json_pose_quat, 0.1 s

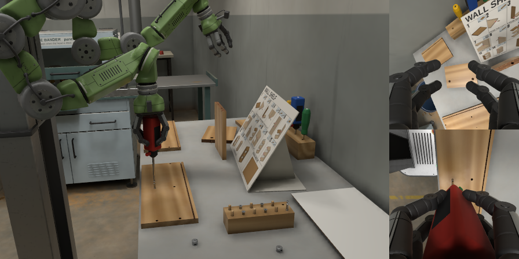R 282 -112 183, 2 -2 -100, 100 4 2, 20, tips 20 -17 144, 18 19 145, -18 17 144, -18 -16 144. L 596 291 413, 49 8 -87, -45 -83 -34, 40, tips 18 28 147, 18 -28 147, -18 -27 147, -18 28 147. Base. Camera 295 -1155 553, 11 94 -31, 99 -12 -3
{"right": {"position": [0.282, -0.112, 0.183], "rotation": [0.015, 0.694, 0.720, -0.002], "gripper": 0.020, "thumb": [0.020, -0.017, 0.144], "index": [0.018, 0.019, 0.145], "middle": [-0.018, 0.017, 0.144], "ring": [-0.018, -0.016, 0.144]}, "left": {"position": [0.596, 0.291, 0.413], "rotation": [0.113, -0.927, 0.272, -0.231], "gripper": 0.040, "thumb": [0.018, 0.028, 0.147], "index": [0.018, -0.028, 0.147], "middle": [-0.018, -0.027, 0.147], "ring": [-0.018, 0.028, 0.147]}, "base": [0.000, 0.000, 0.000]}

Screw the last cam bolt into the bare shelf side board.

{"right": {"position": [0.279, -0.114, 0.181], "rotation": [0.010, 0.703, 0.711, -0.005], "gripper": 0.005, "thumb": [0.018, 0.015, 0.124], "index": [0.018, -0.029, 0.111], "middle": [-0.018, -0.029, 0.112], "ring": [-0.018, 0.028, 0.112]}, "left": {"position": [0.597, 0.290, 0.413], "rotation": [0.114, -0.927, 0.272, -0.230]}}
